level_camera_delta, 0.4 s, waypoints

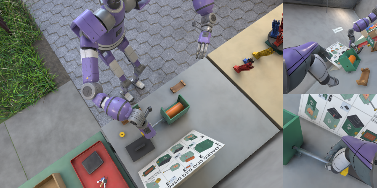R -29 1147 228, -1 95 30, 52 26 -81, 7, tips 15 33 124, 25 55 126, 7 55 126, -10 39 57. L 270 1007 649, -18 74 -65, 20 67 71, 63, tips 15 -7 124, 21 -86 126, 4 -86 125, -12 -86 122. Base. Camera 2037, -7 93 37, 100 7 0

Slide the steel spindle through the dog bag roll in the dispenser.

R506499505500500500493t502516495i497491497m499492496r500500500 L500500500500500500499t500500500i500501500m500500500
